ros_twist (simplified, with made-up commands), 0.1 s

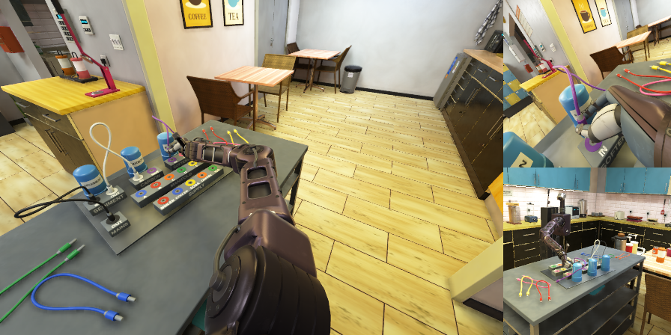R 519 -681 86, 90 8 -43, 8 -100 0, 3, tips 14 29 105, 13 50 106, 6 38 52, -8 36 47, -19 35 43. Base. Head -78 37. Camera 68 -89 506, 16 -78 -60, -98 -20 0

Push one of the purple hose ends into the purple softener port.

twist: {linear: {x: -0.009, y: 0.009, z: -0.018}, angular: {x: -0.09, y: 0.07, z: 0.00}}
gripper: {position: 0.001}
thumb: {thumb_x: 0.000, thumb_y: 0.000, thumb_z: 0.000}
index: {index_x: 0.000, index_y: 0.000, index_z: 0.000}
middle: {middle_x: 0.000, middle_y: 0.000, middle_z: 0.000}
ring: {ring_x: 0.000, ring_y: 0.000, ring_z: 0.000}
little: {little_x: 0.000, little_y: 0.000, little_z: 0.000}
cmd_vel: {linear: {x: 0.000, y: 0.000}, angular: {z: 0.00}}
head: {pan: 0.00, tilt: 0.00}
